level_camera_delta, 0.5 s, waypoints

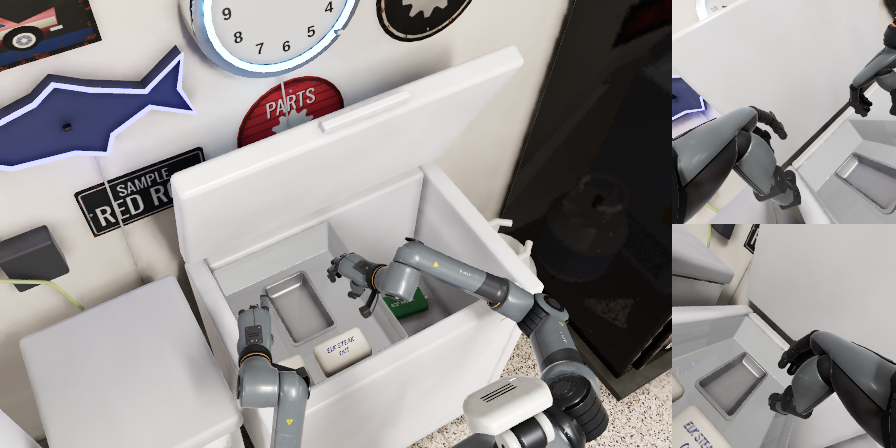R 25 1335 829, -18 97 17, -66 -24 71, 39, tips 17 20 123, 26 75 124, 6 76 124, -15 76 121. L -156 1240 676, -8 84 54, 13 55 -83, 32, tips 17 -15 110, 27 -83 119, 6 -44 75, -13 -40 67. Camera 1599, 0 80 61, 100 0 0

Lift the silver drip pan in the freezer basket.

R427661494475513476499t500499501i500499501m500499501r500499500 L500500500500500500493t500497498i500508490m500500500r500500500
